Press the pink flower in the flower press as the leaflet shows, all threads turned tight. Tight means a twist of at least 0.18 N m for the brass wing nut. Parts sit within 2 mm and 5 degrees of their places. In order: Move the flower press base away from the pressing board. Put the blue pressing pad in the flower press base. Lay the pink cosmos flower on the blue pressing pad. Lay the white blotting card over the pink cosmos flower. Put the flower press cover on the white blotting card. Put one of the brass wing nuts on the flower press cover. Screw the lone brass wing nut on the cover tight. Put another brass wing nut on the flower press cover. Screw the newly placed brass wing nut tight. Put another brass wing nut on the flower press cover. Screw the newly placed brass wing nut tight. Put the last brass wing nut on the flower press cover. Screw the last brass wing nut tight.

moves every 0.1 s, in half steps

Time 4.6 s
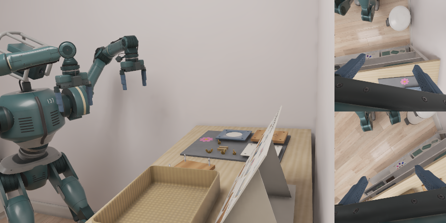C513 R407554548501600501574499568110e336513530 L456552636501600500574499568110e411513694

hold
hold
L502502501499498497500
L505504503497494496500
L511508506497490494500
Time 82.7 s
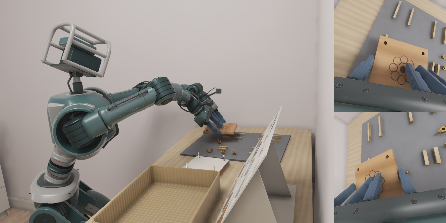C513 R550604598567574504467535412039e490542528 L558603620556578472468489406073e462563673

R412492491504472500500e496454445 L393496471496478503500
R414494490504472500500e493460451 L397496471496478503500
R412494491504472502500e492466452 L393496471496476503500
R412494491504472502500e493472455 L393496471496476503500
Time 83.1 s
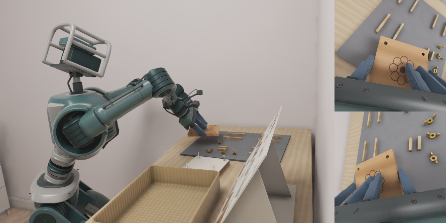C513 R532603595565574517484535408039e489533517 L536603616560578482486488402073e452560682

R420492493504474500500e493476462 L402494474495480502500
R431492497504478500500 L418494476496484500500
R449494502504484502500 L442496482497488501500
R469494503504488500500 L463496484497492501500
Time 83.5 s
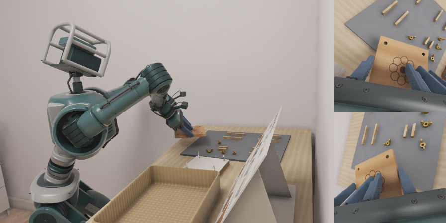C513 R517602592561574526497535406038e488529510 L518602614562578491501488401073e448559685

R485496508 L482496488
hold
R497496510
hold
B500500499
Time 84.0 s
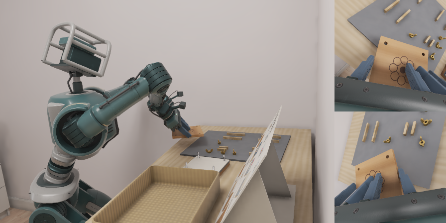C513 R516602592561574527499535406038e488529509 L517602613562578492502488401073e448558685

B499500492
B499500480
B498499465
L500498488 B497499452
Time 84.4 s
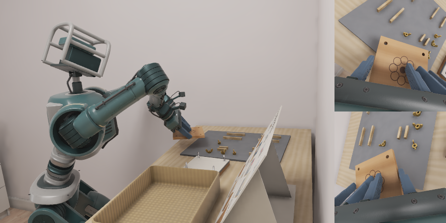C513 R517602585563574524494535407038e484529505 L519602607561578488496488401073e454558682

B495499441
B495499433
B495499428
B495499425
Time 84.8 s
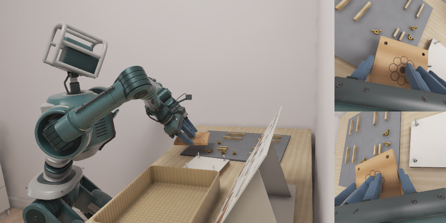C513 R518602562566574511476535410038e470529489 L523602583558578477478488403073e474558669

B495500425
B495500428
B495499436
B496499446
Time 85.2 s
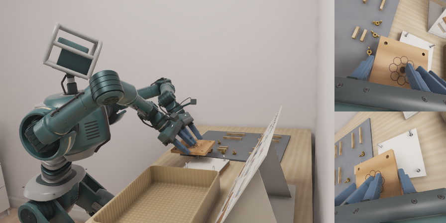C513 R513602537567574497458535417038e451529476 L523602556552578465458488410073e492558650

B497499458
R503496511503498499500 B498500471
B499500486
hold
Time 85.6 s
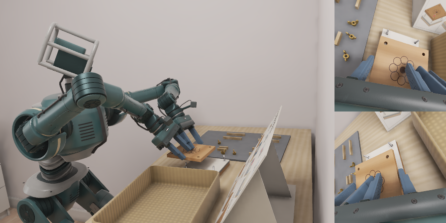C513 R509602526566574491450535421039e442529471 L521602544548578461450488414073e499558641

hold
hold
hold
R509498505 L500498488
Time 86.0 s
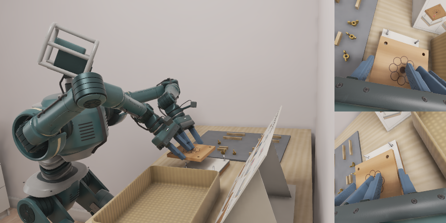C513 R509602526566575491450535421039e442529471 L521602545548578461450488414073e499558641

R515498501 L507498483
R529498493 L519498474
R540500485 L529500468
R545500484505496498500 L534500466
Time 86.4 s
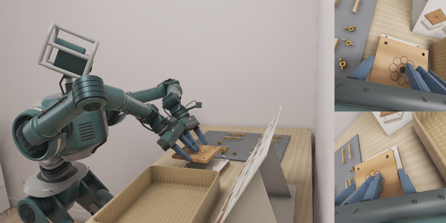C513 R515603523566575491450535421038e442531470 L527602541548578461450488414073e501559638

R543500484 L533500465497502501500
R535504490 L525502470
R526508494e505510498 L518508476
R517510502e504508500 L507512483
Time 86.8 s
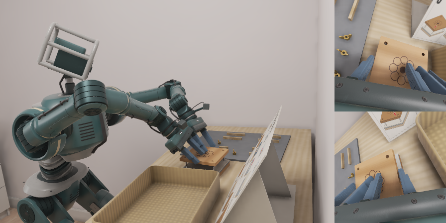C513 R521604519566575492450535421038e443534468 L533604537548578461450488414073e502560634

R507512508e504508500 L498512487
R503514511e504510500 L494514490
R503514511e506510501 L494514490
R503514511e506510501 L493518492
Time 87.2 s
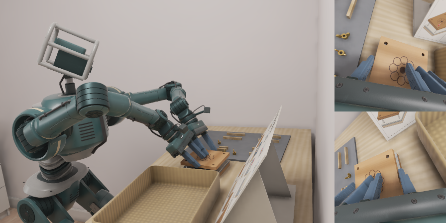C513 R521608519566575492450535421038e444535469 L533607537549578461450489414073e503561633

R503516511505498496500e506510501 L491518491
R502514513e504510500 L491516491
R503508511 L494508490
hold
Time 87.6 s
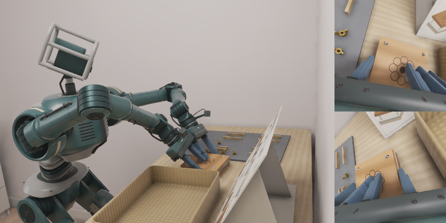C513 R521611519566574492450536421038e445537469 L533610537549578461450489414073e503563633

L492498489
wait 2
R502496513503496499500 L491498491496502503500
hold
R503496511503496499500 L493500492495502504500
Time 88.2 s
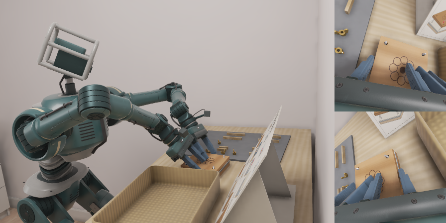C513 R521611519566575492451535420039e445537469 L533610537548579462451488414073e503563634

R503496511
R503496511503498499500
L491498491
R503496511
